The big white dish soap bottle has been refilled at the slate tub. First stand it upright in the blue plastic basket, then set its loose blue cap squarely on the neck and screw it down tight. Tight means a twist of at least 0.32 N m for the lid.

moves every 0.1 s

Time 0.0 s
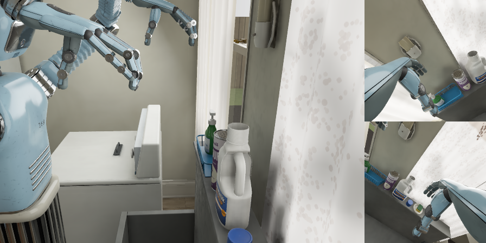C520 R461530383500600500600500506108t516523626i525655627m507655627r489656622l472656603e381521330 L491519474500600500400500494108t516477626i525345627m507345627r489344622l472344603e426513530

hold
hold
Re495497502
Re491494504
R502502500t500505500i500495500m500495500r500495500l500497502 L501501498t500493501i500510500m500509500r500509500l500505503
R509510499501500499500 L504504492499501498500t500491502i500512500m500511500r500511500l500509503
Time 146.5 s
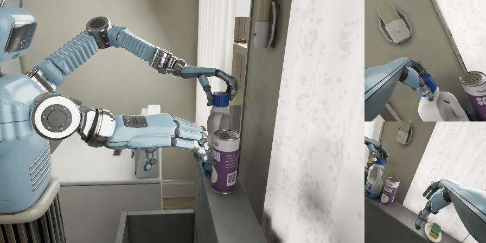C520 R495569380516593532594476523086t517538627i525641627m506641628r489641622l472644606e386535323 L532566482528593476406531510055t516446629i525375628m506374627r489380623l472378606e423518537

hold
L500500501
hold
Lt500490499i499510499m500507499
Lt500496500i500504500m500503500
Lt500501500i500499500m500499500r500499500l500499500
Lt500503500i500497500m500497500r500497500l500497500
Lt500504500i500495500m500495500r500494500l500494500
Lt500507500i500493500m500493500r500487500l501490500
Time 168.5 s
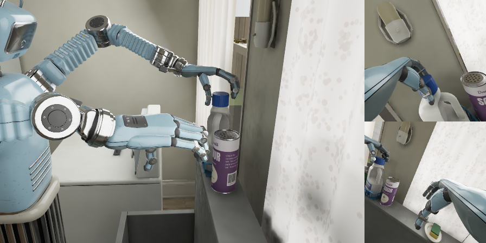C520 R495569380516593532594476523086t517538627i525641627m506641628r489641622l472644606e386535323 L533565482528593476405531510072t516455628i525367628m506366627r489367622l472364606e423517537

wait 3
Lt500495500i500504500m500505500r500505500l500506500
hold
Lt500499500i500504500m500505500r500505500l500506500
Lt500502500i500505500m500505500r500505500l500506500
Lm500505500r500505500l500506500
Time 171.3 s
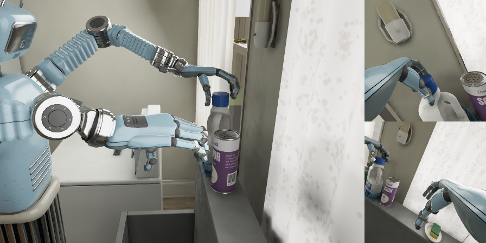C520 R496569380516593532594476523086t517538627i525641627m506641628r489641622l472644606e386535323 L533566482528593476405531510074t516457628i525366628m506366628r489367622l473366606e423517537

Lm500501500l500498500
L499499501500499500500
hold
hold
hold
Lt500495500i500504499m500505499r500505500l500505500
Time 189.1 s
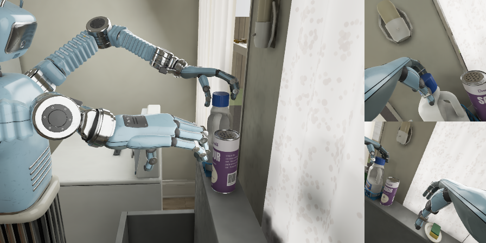C520 R495569380516593532594476523086t517538627i525641627m506641628r489641622l472644606e386535323 L533566482528593476405531509073t516456628i525366628m506366628r489366622l472363606e423517537

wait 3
L499499499
hold
hold
L500500500
Lt500497500i500505500m500505500r500505500l500505500
hold
Lt500496500i500505500m500505500r500505500l500505500
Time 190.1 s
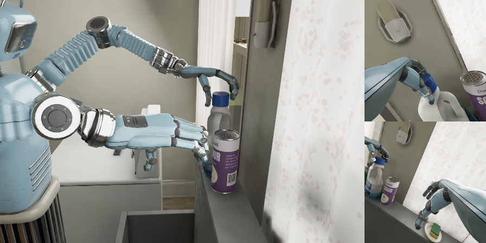C520 R495569380516593532594476523086t517538627i525641627m507641628r489641622l472644606e386535323 L533566482528593476405531509067t516453628i525370627m506370628r489370622l472367606e423517537

Lt500496500i500505500m500505500r500505500l500505500
Lt500496500i500505500m500505500r500505500l500505500
Lt500502500i500505500m500505500r500505500l500505500
Lt500499500i500501500m500501500r500504500l500504500
Lt500492500i499505500m500502499
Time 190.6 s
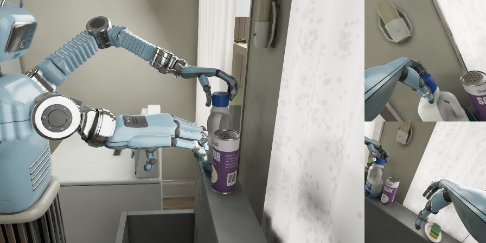C520 R496569380516593532594476523086t517538627i525641627m507641628r489641622l472644606e386535323 L533566482528593476405531509061t516452628i525375627m506375628r489377622l472375606e423517537

Lt500484500i499508500m500504499
Lt500483499i499511499m500506499
Lt501484499i499513499m500508499r500502500l500501500
L500499501500499500500m500509499r500503500l500502500
hold
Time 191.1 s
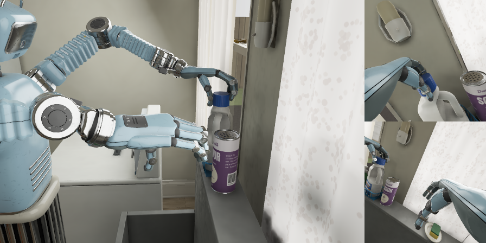C520 R495569380516593532594476523086t517538627i525641627m506641628r489641622l472644606e386535323 L533566482528593476405531509056t516446628i525375627m506374627r489380622l472377606e423518537

L499500501
hold
hold
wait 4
L500500502
hold
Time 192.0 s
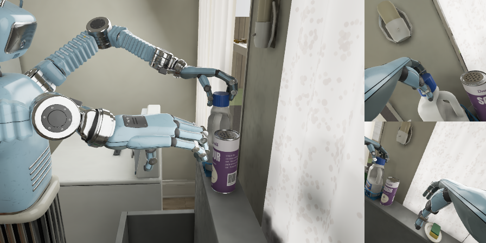C520 R495569380516593532594476523086t517538627i525641627m506641628r489641622l472644606e386535323 L533567482528593477405531509055t516446628i525375627m506374627r489380622l472378606e423518538

L500500501
hold
Lt501489500i499511500m500508500
Lt500496500i500504500m500503500
Lt500501500i500499500m500499500r500499500l500499500
Lt500503500i500497500m500497500r500497500l500497500
Lt500505500i500495500m500495500r500494500l500494500
Lt500508500i499493500m500493500r500487500l501490500
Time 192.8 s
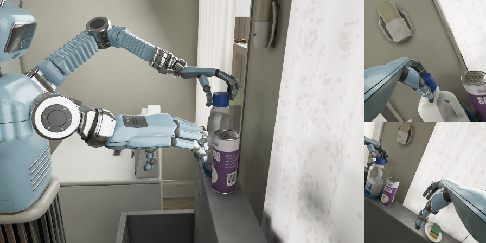C520 R495569380516593532594476523086t517538627i525641627m506641628r489641622l472644606e386535323 L532566482528593477405531508065t517451628i525370628m506369628r489376623l472373606e423518537

Lt499508500m500496500
Lt500505500i500498500l501494500
Lt500501500l500496500
Lt500499500r500499500
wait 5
L500500499
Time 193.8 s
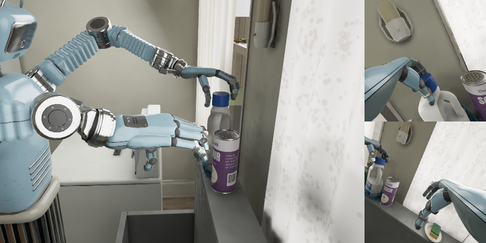C520 R495569380516593532594476523086t517538627i525641627m506641628r489641622l472644606e386535323 L533567483528593477405531509073t516456628i525367628m506366628r489366623l473364606e423518537

hold
hold
L499499500
Lt500498500i500504500m500504500r500505500l500504500
Lt500497500i500505500m500505500l500505500
Lm500505500r500505500
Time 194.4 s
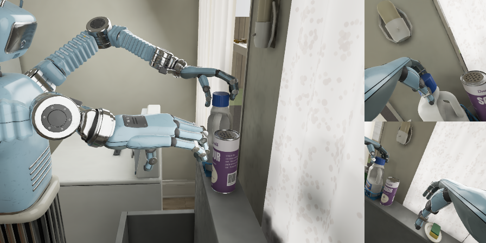C520 R495569380516593532594476523086t517538627i525641627m506641628r489641622l472644606e386535323 L533566482528593477405531509067t516454628i525371628m506370628r489371623l473368606e423518537

L500500500t500497500i500505500m500505500r500505500l500504500
Lt500497500i500505500m500505500r500505500l500504500
Lt500497500i500505500m500505500r500505500l500504500
Lt500502500i499500500m500500499r500505500l500505500
Lt500496500i499503500m500501500
